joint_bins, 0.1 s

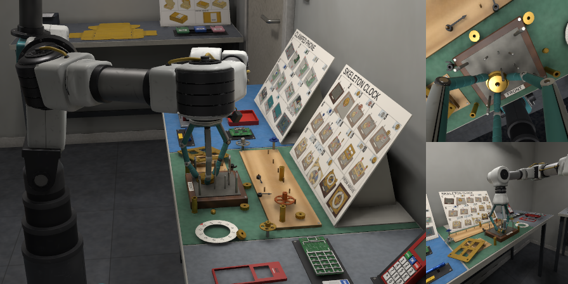R joints 105 45 -102 120 -88 82 48, 412 -107 41, 0 0 -100, -90 -44 0, 42, tips 0 -26 199, 24 15 200, -24 14 200. Torso joints 261. Camera 178 -1413 683, 17 91 -38, 98 -19 -1

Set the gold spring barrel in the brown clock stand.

129 128 129 128 129 129 128 65 128 127 128 128 128 128 128 128 128 128
